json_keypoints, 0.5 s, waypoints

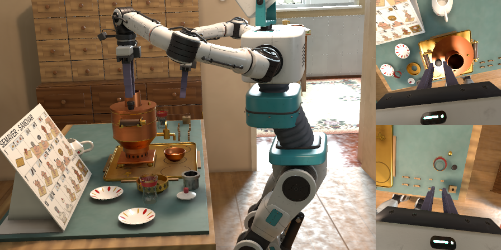R 459 -206 166, 14 4 -99, 26 -97 0, 24. L 496 300 288, 0 0 -100, 19 -98 0, 31. Base. Camera -182 1933 675, 27 -92 -28, -96 -27 -4
{"right": {"points": [442.7, -210.3, 284.4, 453.7, -184.3, 165.7, 465.0, -227.1, 165.6]}, "left": {"points": [495.7, 299.8, 408.3, 500.8, 274.4, 288.3, 491.3, 324.8, 288.3]}, "base": [0.0, 0.0, 0.000]}

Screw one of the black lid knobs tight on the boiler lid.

{"right": {"points": [442.2, -210.0, 284.6, 453.7, -184.1, 166.0, 464.8, -227.0, 165.9]}, "left": {"points": [495.5, 299.5, 416.3, 518.4, 287.2, 296.4, 473.6, 312.0, 296.2]}}
